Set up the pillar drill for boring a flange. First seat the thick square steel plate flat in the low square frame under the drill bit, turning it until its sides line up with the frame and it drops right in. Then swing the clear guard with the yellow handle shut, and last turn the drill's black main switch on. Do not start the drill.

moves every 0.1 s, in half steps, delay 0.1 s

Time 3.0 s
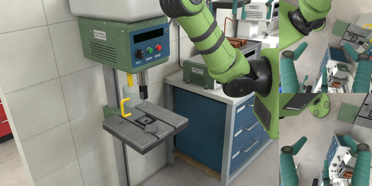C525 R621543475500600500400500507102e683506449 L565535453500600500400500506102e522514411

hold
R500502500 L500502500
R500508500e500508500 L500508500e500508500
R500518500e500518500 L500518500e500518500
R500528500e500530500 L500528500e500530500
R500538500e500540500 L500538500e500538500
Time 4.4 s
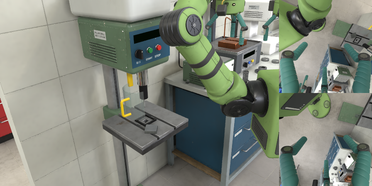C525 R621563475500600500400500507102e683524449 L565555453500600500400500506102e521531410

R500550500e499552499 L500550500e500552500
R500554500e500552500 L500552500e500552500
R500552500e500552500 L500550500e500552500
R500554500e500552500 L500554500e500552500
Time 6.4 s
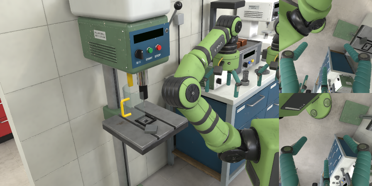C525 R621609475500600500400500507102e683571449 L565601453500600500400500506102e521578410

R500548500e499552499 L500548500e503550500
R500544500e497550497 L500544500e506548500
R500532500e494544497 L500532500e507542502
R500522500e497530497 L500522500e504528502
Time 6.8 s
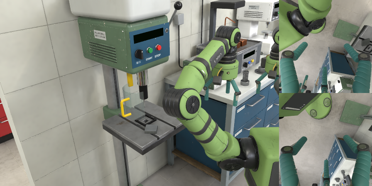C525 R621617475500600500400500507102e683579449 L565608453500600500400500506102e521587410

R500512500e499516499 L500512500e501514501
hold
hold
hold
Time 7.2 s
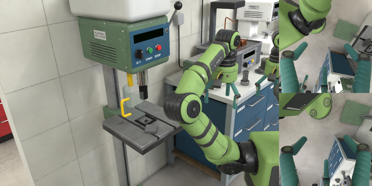C525 R621618475500600500400500507102e683581449 L565610453500600500400500506102e522588411

L496508510504488499500e490506504
L491514522511476497500e481514507
L485522534517462498500e477518499
L482524542521452496500
L479528548526442495500e479518487
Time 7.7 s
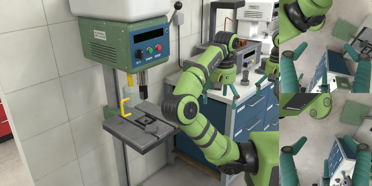C525 R621618475500600500400500507102e683581449 L563612456501600506400501492102e519591411

L476530553527434494500e476522490
L473532556530430494500
L470532559530430494486e485518484
L470530559533430494500e489514483
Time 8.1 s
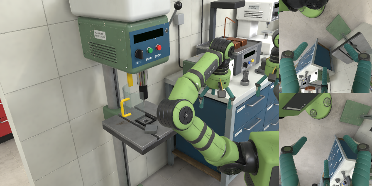C525 R621618475500600500400500507102e683581449 L559617466499597522411509455102e516594408

L470530556531430492500e485514495
L467530556531428492500e487512498
R500500500 L466532554531428492500e486510508
L465532556531430492500e487508515
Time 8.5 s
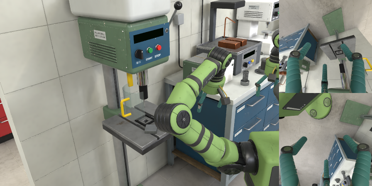C525 R621618475500600500400500507102e683581449 L554622474491593536433521429088e514596408

L466532554531430492500e490504518
L466532554533430491500e492502521
L465532553533430491500e498498524
L463532551534430490500e495498532
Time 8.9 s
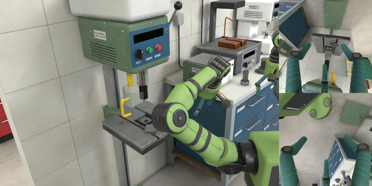C525 R621618475500600500400500507102e683581449 L548628485476585547474541413088e512596412

L462532550534432490500e493498539
L462534547537432490500e498494541
L462536547537432490500e502492545
L461536546540432490500e506490547
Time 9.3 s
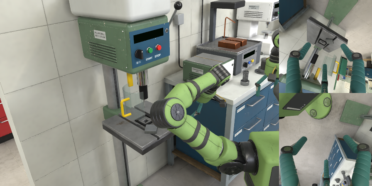C525 R621618475500600500400500507102e683581448 L541634493461577551512559420088e512595419

L459536544540434490500e506492555
L459538541543434490500e507492560
L459540541543436490500e505498567
L458542540544436488500e507502571
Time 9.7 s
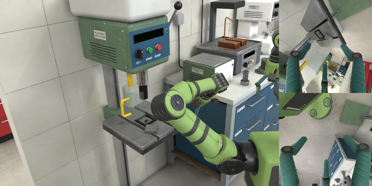C525 R621618475500600500400500507102e683581448 L534640501445568549543573447088e513594429

L458542540546438490500e514500570
L458544537547438491500
L458546534547440491500e517504573
L458546534550440491500e507520577
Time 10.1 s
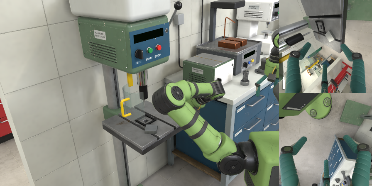C525 R621618475500600500400500507102e683581448 L527648508432559543560579487088e516594441

L457548533553442491500e504526576
L455550531554442493500
L455550529552444494500
L457550527554444496500
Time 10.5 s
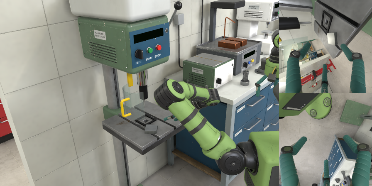C525 R621618475500600500400500507102e683581448 L520655513422552535561574527088e517597451

L457550527554448496500
L460546524550454497500
L466540519544460497500
L474530514534470498500
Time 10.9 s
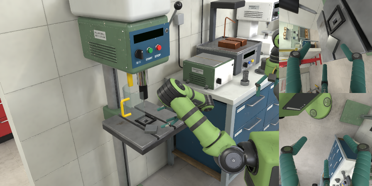C525 R622618475500600500400500507102e683581448 L513663518414545523548558565088e519601462

L483520508524478499500
L491512505
L496504501506496500500
hold
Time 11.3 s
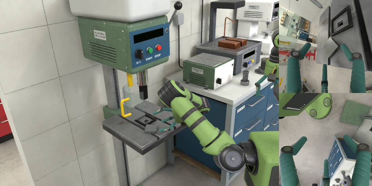C525 R621618475500600500400500507102e683581449 L509668519411542517537546581088e520605467

hold
hold
L490512501
L477522502
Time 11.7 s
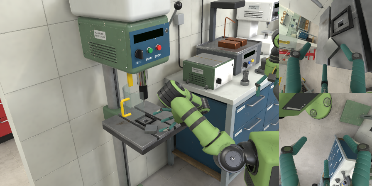C525 R621618475500600500400500507102e683581449 L509668519411542517537545581088e520605467

L470528503
L472524502
L483516502
L490508501
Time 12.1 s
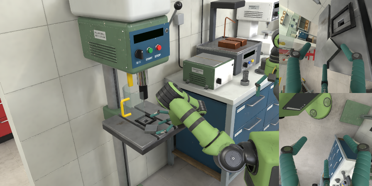C525 R621618475500600500400500507102e683581449 L504672520411542517537545581088e518607467

hold
hold
L500500500
L500500500500498500460
L500500500500498500460
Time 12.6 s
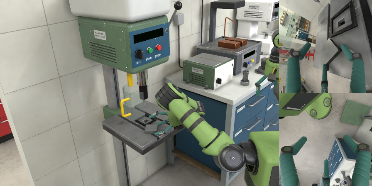C525 R621618475500600500400500507102e683581449 L503673520411542517537545581088e518608467

L500500500500500500460
L500500500500500500460
L500500500500500500490
L500500500500500500490
L500500500500500500490
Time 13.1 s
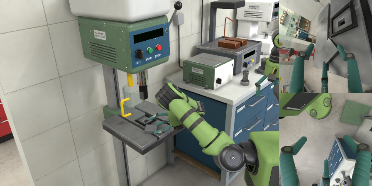C525 R621618475500600500400500507102e683581449 L503673520411542517537545581071e518608467

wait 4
L501488501500506500500
L501478504500510500500
L501472510500522500500
L502474514500530500500
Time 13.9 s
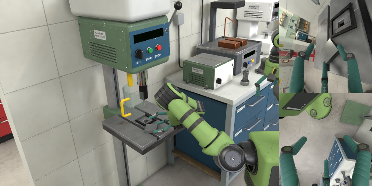C525 R621618475500600500400500507102e683581449 L503670521412543521541545579071e516606464

L504480521501544501500
L504488527500550503500
L499496534499556501500
L496500540499556499500
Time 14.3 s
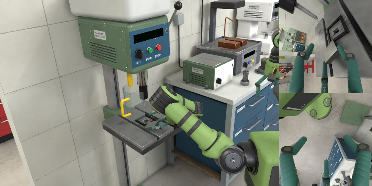C525 R622618475500600500400500507102e683581449 L504668524421543544561546564071e510607455

L490502551500552497500
L483506558500544497500
L479510556499532499500
L476514548499522499500
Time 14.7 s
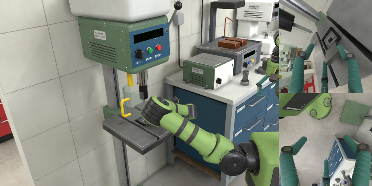C525 R622618474500600500400500507102e683581449 L504667531438545565578545544071e502611444

L478516535
hold
hold
hold
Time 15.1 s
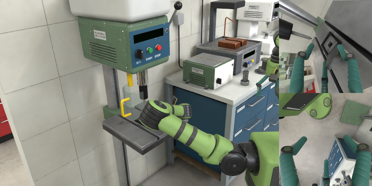C525 R622618474500600500400500507102e683581449 L503667534441545567580545540071e501612443

L496508507501500501500
L500500500504500504500
L503494497511500509500
L506488494515500513500
L504484493519500515500
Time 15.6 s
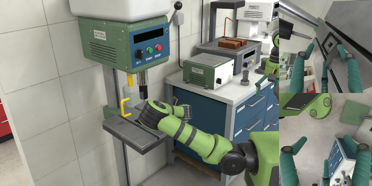C525 R621618475500600500400500507102e683581449 L503667533440541569578546541071e501613443

L506486492518498516500
L504490493512498510500
hold
hold
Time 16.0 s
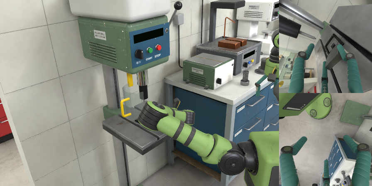C525 R621618475500600500400500507102e683581449 L504665532437530572575548546071e501614444

hold
hold
hold
L497494503504502502500
L493492507506502503500
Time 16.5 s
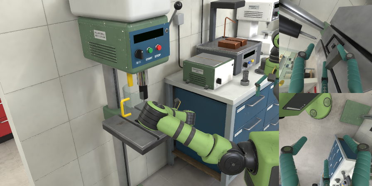C525 R621618475500600500400500507102e683581449 L504665532437529572574548546071e501614444

L484492515508502506500
L478496524507502507500
L474506528507500507500
L475514529506500506500
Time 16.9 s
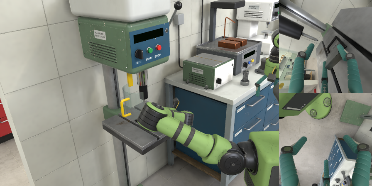C525 R621618475500600500400500507102e683581449 L501664535437525573574548547071e500615445

L481518524506500503500
L487516515
L493512507
L499510501500500500500
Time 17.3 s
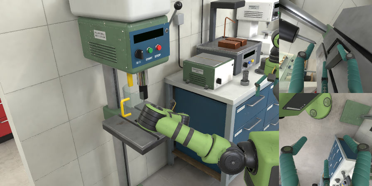C525 R621618475500600500400500507102e683581449 L497667539436521574573549548071e499619448

L503508497499500499500e504496504
L504508496496500496500
L504508496
L501506499496500496500
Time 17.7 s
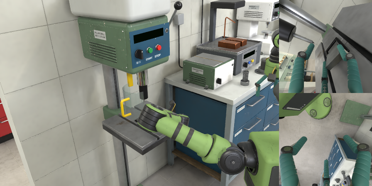C525 R621618475500600500400500507102e683581449 L498669539437523574573548548068e500618448

L501508499496500498490
L501508499496500498490
L501508499499500499490
L499506499499500499460
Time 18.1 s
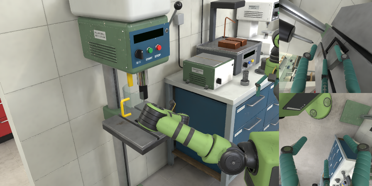C525 R621618475500600500400500507102e683581449 L498669539437524574574549547051e500618448

L497506500499500499460
L497502500499500499461
L500500500
hold
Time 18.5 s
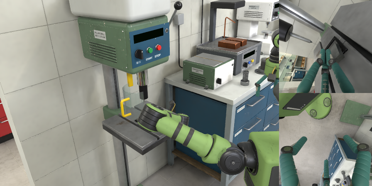C525 R621618475500600500400500507102e683581449 L498669539437525573574548547002e500618448

L503498497
L507494490497500497500
L515490481493500496500
L522488471489498491500
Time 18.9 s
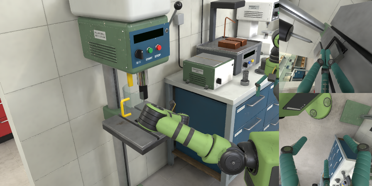C525 R621618475500600500400500507102e683581449 L498669538437526573574548547002e500617447

L528488465488498490522
L532494461485498487500
L531506465483500485532
L519522479483500488500
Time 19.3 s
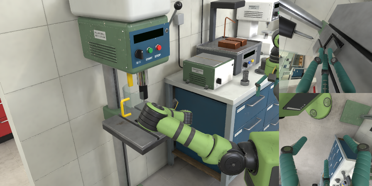C525 R621618475500600500400500507102e683581449 L503667532439536570577546543028e500614443

L506532494488500490500
L493530507492500494500e501502510
L487522515496500496500
L484510518
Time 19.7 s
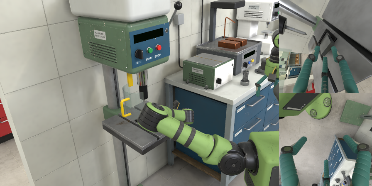C525 R621618475500600500400500507102e683581449 L504672531441544568580545540038e500614443

L483504519
L481500521
L481500521
L482498522
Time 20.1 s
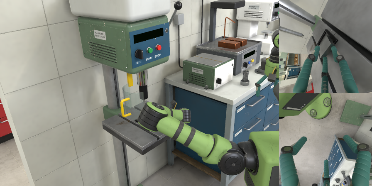C525 R621618475500600500400500507102e683581449 L501673534441545567580545540038e500615444

L483500519
L485500517
L490502512
hold
